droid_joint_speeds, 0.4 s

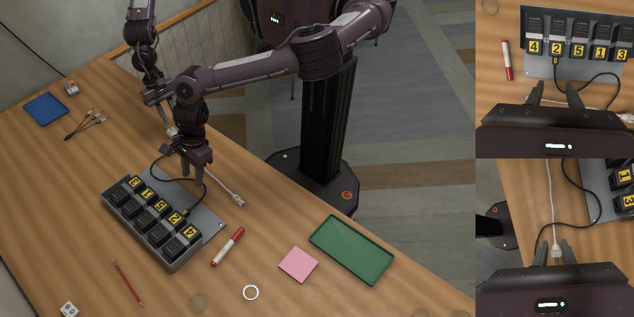R joints 103 59 -120 106 -54 13 -124, 473 -213 113, 5 34 -94, 99 -15 0, 26. L joints 102 12 -115 75 -66 5 -26, 599 51 143, 22 0 -98, 0 -100 0, 44. Torso joints 749. Base. Camera 924 654 957, -42 -51 -75, -70 71 -9

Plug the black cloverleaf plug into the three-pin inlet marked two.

[0.13, 0.07, 0.07, 0.05, -0.17, 0.09, 0.01, 0.76, 0.00, 0.00, 0.00, -0.01, 0.00, 0.00, 0.00, 0.60, 0.000, 0.000, 0.000, 0.000]
